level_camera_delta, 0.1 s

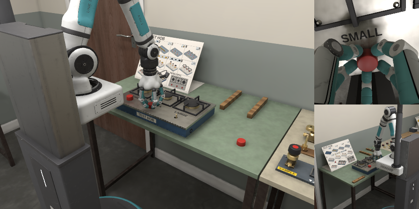R -41 550 1042, 0 100 0, -27 0 -96, 33, tips 0 -23 146, 24 -7 146, 15 21 146, -14 20 146, -22 -7 146. Base. Camera 632, -1 47 88, 100 3 0

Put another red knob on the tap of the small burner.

R500500500500500500507t500495500i504498500m503504500r498503500l495498500 B500500500
